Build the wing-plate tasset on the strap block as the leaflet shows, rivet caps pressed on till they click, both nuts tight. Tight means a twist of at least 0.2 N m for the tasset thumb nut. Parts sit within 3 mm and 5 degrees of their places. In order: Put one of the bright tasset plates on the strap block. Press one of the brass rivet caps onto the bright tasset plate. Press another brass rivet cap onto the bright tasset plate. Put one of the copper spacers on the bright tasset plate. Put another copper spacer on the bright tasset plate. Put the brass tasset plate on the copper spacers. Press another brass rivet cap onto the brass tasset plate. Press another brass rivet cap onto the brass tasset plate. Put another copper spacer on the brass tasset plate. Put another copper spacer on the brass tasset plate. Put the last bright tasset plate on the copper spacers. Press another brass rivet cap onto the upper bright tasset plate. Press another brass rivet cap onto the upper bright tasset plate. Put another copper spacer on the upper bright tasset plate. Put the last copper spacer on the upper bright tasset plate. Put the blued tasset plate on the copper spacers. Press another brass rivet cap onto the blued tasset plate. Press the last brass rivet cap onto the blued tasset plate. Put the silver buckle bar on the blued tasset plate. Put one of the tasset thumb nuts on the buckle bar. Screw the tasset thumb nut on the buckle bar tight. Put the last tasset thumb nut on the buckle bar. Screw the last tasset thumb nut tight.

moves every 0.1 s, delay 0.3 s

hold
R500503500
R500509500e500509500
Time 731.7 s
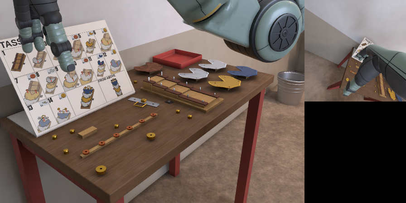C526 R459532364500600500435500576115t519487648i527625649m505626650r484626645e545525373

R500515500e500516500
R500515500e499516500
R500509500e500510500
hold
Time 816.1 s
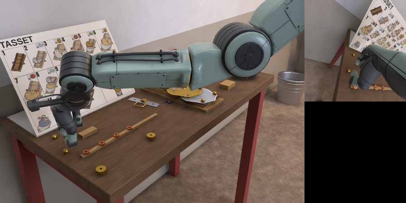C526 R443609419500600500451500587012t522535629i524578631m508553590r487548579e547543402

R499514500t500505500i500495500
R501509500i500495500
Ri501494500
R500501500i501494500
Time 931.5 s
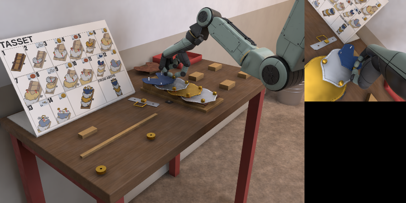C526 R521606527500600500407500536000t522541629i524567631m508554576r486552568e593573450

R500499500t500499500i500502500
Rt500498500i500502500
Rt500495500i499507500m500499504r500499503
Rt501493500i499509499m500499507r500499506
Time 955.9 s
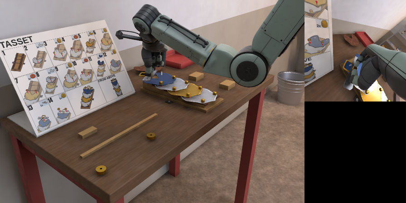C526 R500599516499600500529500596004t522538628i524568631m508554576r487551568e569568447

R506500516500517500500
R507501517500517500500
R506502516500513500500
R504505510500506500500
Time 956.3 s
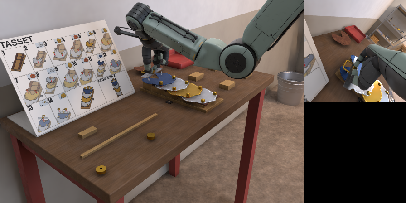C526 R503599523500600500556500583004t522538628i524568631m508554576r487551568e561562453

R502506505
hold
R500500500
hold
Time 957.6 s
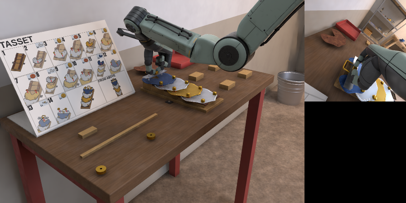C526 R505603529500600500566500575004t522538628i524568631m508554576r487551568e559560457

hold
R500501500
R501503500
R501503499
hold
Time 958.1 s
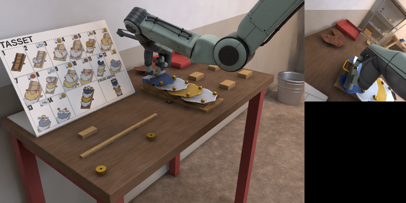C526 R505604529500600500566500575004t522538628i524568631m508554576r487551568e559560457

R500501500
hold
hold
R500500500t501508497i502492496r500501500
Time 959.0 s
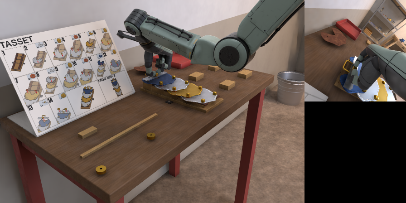C526 R505605528500600500566500575004t522538629i525568631m508554576r487552568e560560457

Rt500497500i499504500
Rt500494500i498510499m500499504r500499503
Rt500494500i498514499m500500507r500499506
Rt500497500m500500507r500499506
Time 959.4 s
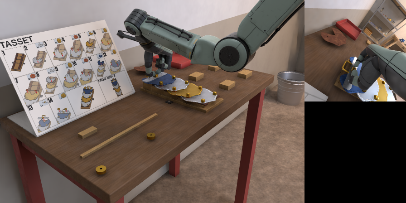C526 R505605528500600500566500575007t522536629i524569631m508554576r487551568e560560457

Ri499504500m499500507r500499507
R500496500t500502500m499499506r500499506
R500490500i500499501m500499505
R500482500r500500502
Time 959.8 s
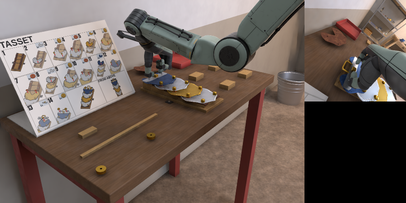C526 R505605528500600500566500575019t522530629i523582629m508554583r487549574e560560457

R500478500i500498500r500500501
R500481500
R500487500
R500494500
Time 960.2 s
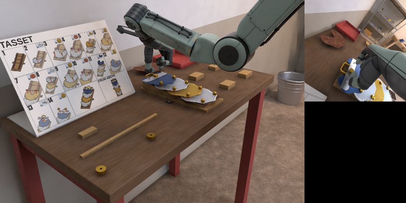C526 R505599528500600500566500575016t522532629i523582630m508552589r487548579e559560457

hold
hold
hold
Rt501497505i500505507m499500505
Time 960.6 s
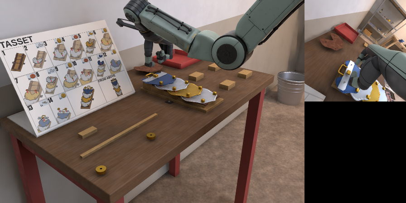C526 R505595528500600500566500575016t522532629i523581630m508552589r487548580e558559458

Rt501486515i500518517m499502524
Rt501470520i504534519m498526549
Rt500465514i505535510m500564552
Rt498471503i506519501m501561532
Rt497485498i505509498m502543509
Rt497493498m501519500
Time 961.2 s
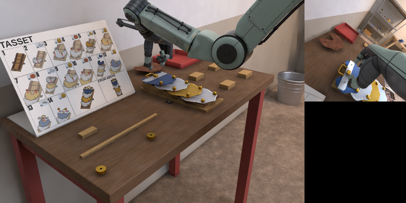C526 R505595528500600500566500575044t523517644i523602649m507556618r487548580e558559458

hold
hold
hold
hold
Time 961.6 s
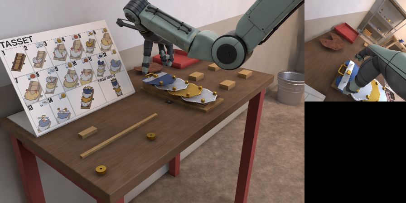C526 R505595528500600500566500575115t520488648i530621651m508623650r487548580e558559458

R499500496500499500500t500507501i500499499m500497500
R497500491500497500500t500511501i500496499m500494500
R495501484500495499500t500513501i500494499m500491500
R493501476500493499500t500511500i501493499m500490500
R492502469500490500500t500511500i501492499m500489500
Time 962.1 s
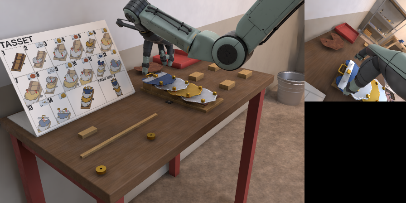C526 R504595526500600500565500576108t520494648i530618651m508622650r487548580e559560457

R491503464500488500500t500510500i500491500m500489500
R491503463500487500500t500511500i500490500m500489500
R491502464500487500500t500511500i500490500m500489500
R493503465499487500500t500510500i500489500m500489500
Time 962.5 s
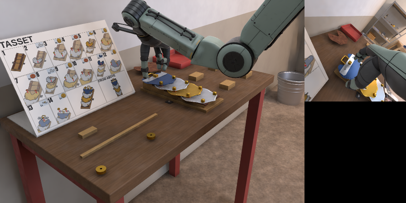C526 R501595516500600500555499584084t520506649i531609650m508610650r487548580e561563451

R494503466499487500500t500510500i500489500m501489500
R495502467499487500500t500508500i500489500m501490500
R496502468499487500500t500508500i500490500m500490500
R497503468500487500500t500502500i500495500m500495500
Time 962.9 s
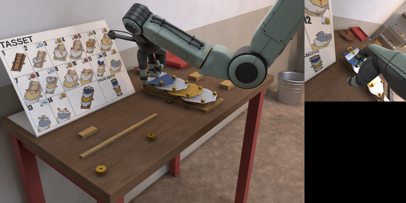C526 R497597498501600501535499594054t520521649i531594650m508594650r487548580e567568441

R498503468500487501500t500502500i500495500m500495500
R498502468499486501500t500499500i500499500m500499500
R499502469499486500500t500505499i500497499m500497499r500500499
R500502469499487500500t500501500i500499500m500499500r500500501
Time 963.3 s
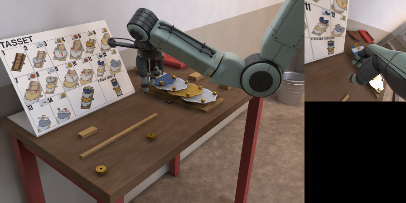C526 R496598485500600501517499598040t520527649i531585650m508586650r487548580e572570436

R501502468499487500500t500501500r500500501
R502503467500487500500t500506499i500497500m500497500r500500499
R503503467500487500500t500501500i499500500m500499500r500500499
R503502466499487500500i500501500r499500500
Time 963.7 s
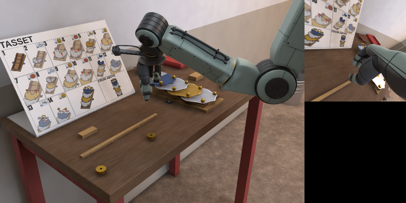C526 R495598471500600500496500600035t520529648i531582650m508583650r487548580e579573431

R504502465499487500500m500501500r500500501
R505503464499487500500
R507503464499487500500
R507504467499488500500
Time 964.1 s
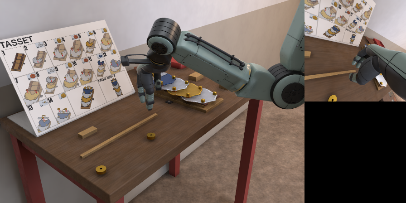C526 R497599456500600501476499597033t520530648i530582650m508582650r486548579e587575427

R506505471499490500500
R504506478499493500500
R502508484499495500500
R501508492500497500500
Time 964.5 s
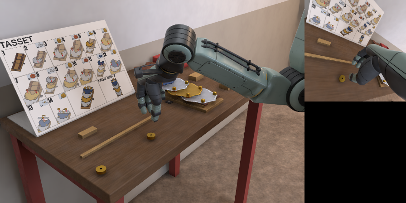C526 R500601439500600501457499590034t520530649i531583650m508582650r487548580e596576426

R501506498500498500500
R501503500
R500501500
hold
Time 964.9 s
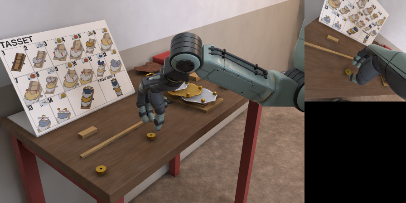C526 R500604435500600501452499588034t520530649i531583650m508582650r487548580e598576426

hold
R498505499
R496511498
R496516498
R498518499
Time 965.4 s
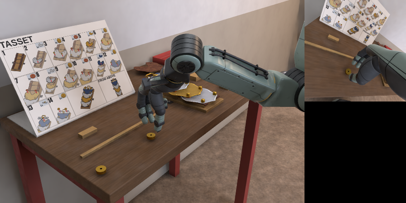C526 R500605435500600501452499588034t520530649i531583650m508582650r487548580e599576426

R500515500
R500509500
R500504500499500500500
hold
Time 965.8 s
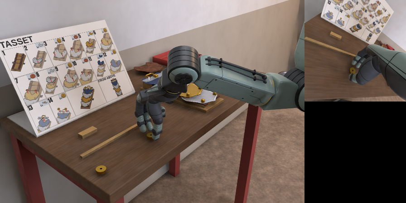C526 R499612434500600501452500588034t520530649i531583650m508582650r487548580e599576426

R500500500
Rt500502500i500498500m500499500
Rt500505500i500495500m500495500
hold
Rt500504500i500495500m500495500
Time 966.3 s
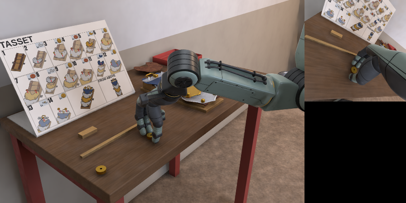C526 R499614434500600500452500588034t520530649i531583650m508582650r487548580e599576426

Rt500504500i500495500m500495500
Ri500495500m500495500
Rt500504500i500495500m500495500
Rt500499500i500495500m500501500
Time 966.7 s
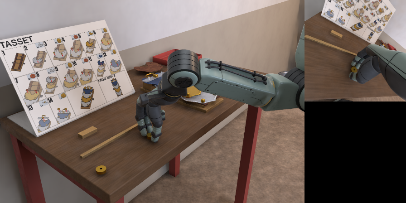C526 R499614434500600500452500588022t520535649i531576650m508576650r487548580e600576426

Rt500501500i500499500m500499500
Rt500506499i499499499m500497499r500500499
Rt501510498i499498499m500495499r500500496
Rt501508498m500496498
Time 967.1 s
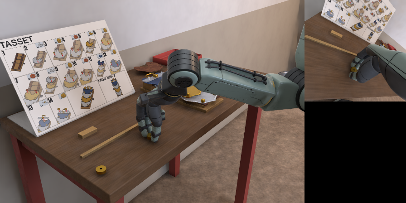C526 R499614434500600500452500588019t520535649i531572650m508575650r487548580e600576426

Ri500497499r500500496
Rt500507498i500496499r500500497
Rr500500497
Ri499497499r500500497
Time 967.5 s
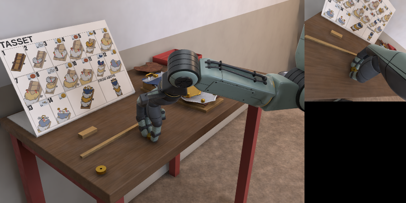C526 R499614434500600500452500588017t520537649i531572650m509574650r487548576e600576426

Rr500501497
R500499501
R500493502r500501497
R501487507500499500500
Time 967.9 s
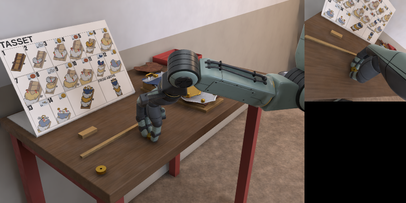C526 R499614434500600500452500588017t520537649i531572650m509574650r487549572e600576426

R502483523500495500500
R504483539500491500500r500502499
R505486547500489500500t501508498
R505490549501488500500t501509498i499496499m499495499
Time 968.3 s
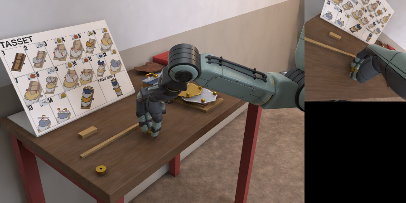C526 R499610437500600500450500587017t520537649i531572650m509574650r487550569e599576426

R505491548501487500500t501510497i499495498m499495498
R505492547501487500500r500500499
R505492547501487501500
R505492546501487501500
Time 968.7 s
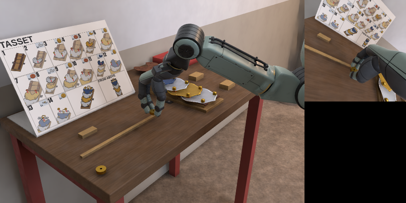C526 R501604457501600499436501577017t520537649i531572650m508574650r487552568e604577427

R505492545501487501500
R505492546501487500500
R505491549501486500500
R505491551501485500500
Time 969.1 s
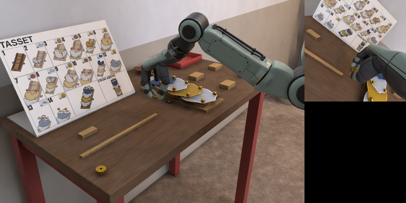C526 R504601478500600499421500562016t520537648i531572650m508573650r487552567e602576429

R505491553500485500500
R505490554500485500500
R506490554501485500500
R506491553501486500500
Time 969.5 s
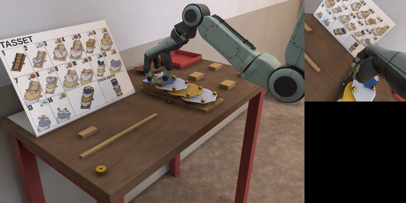C526 R506597500500600500409500542016t520537648i531572650m508573650r487552567e595575437

R505492552500488500500
R504499544500491500500
R504507533501493500500
R502511518501496500500
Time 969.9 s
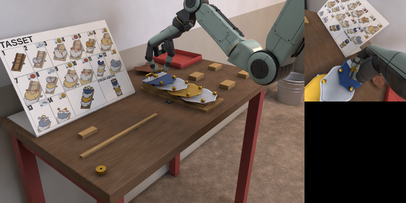C526 R508593523500600500402500521016t520537648i531572650m508573650r487552567e586570455

R501510506
R500507499
Rt499506499i500497500m500497499
hold
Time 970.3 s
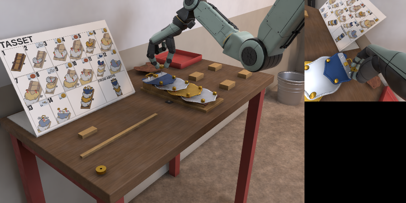C526 R510596536500600499401500512016t520537648i531572650m508573650r487552567e582565467

R500500500
Ri499497499r500500501
R500501500
R500503500
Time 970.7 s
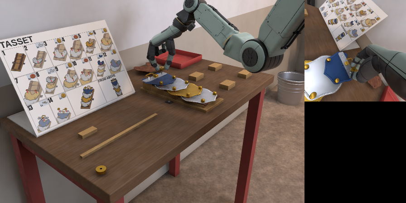C526 R510597536500600500401500512017t519537649i531572650m508573650r487552567e583566467

R500504500
R500504500t501507498
R500503500
R500502500
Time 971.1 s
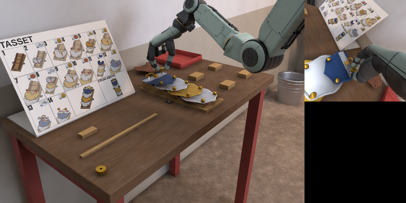C526 R510598536500600500401500512017t519537649i531572650m508573650r487552568e583566467

R500502500
hold
hold
hold
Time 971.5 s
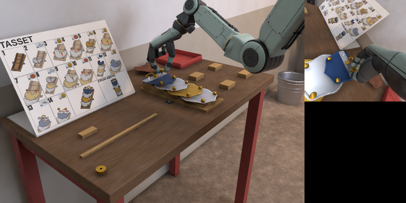C526 R510599536500600500401500512017t519537648i531572650m508573650r487552568e583566466

R500501500
R500503500
R500504500
R500503500500501500500
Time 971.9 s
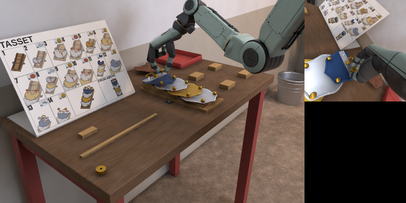C526 R510600536500600500401500512017t519537648i531572650m508573650r487552568e583566466

R499501500500508500500
R499501500500515500500
R499500500500517500500t502508498
R500500500500518500500t502510498i499497499
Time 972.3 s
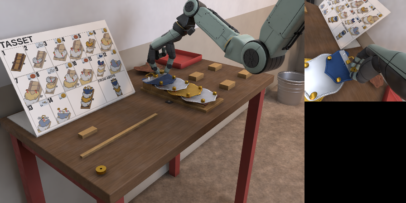C526 R510601536500600500402500517017t519536648i531572650m508573650r487552568e583567465

R500501500501518500500t502511498i499496499m500496499r500500499
R499500500501518500500
R499500500500518500500
R499501500500518500500t502511497m500496498
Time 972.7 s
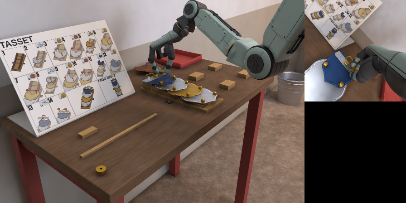C526 R510601536500600500410500543017t519537649i530571650m508573650r487552568e585569459

R499501501500518500500
R499501500500517500500t502508498i500497499m500497499
R500501500500511499500t500503500i500499500m500499500
Rt499500500i500501500m500501500
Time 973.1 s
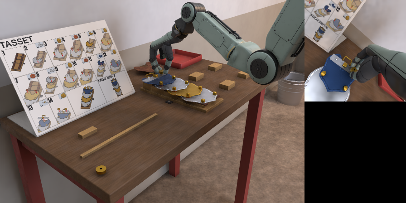C526 R510601536499600500425500566016t519536649i530571650m508572650r487552567e585571455

Rt500499500m500501500
R500501500i500501500m500501500
Rt501499500i500502500m500501500
R500500500t501497500i500504500m500504500
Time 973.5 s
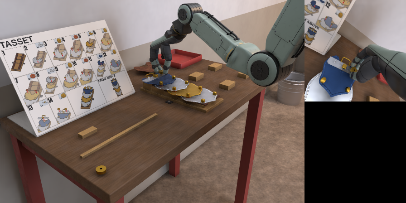C526 R509601536500600500432500573020t518535649i531572650m508574650r487552567e585571454

Rt501494500i500509500m500508500r500499504
Rt500494500i500509500m500508500r500499506
Rt500498500i500506500m500505500r500499506
Ri500502500m500501500r500499506
Rr500499506
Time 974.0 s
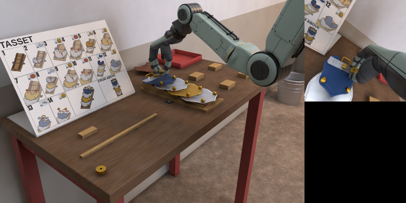C526 R509601536500600500432500573030t519531649i531579650m508580650r487551569e585571454

Rr500498505
Rr500499503
hold
hold
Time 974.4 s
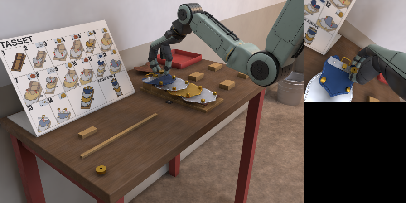C526 R509601536500600500432500573034t519530649i531583650m508583650r487549578e585571454

R498499503
R495499505
R491499503
R487500500
R485500502t502503499
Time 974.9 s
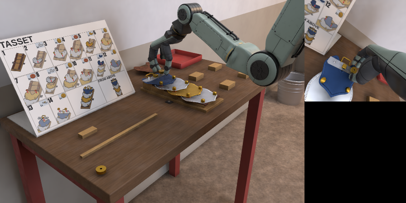C526 R509601536500600500432500573034t519530649i531583650m508582650r487549580e584571454

R485500505t502506499
R488500509t502509499
R493499513t500510498
R500499515t498510498
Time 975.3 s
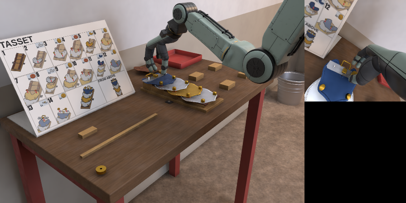C526 R505601537501600499432501573041t519523650i531583650m508582650r487549580e582569456

R506500515t495507498
R511500511t493503499
R513500506t493499500
R514501500t495496501
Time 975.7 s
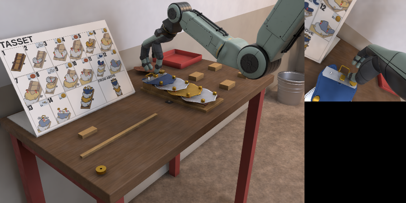C526 R501601542500600499432501573030t525534648i531583650m508582650r487549580e579567461

R513500495t497493502
R510500490t499491502
R506501487t501490502
R500501486t503489502
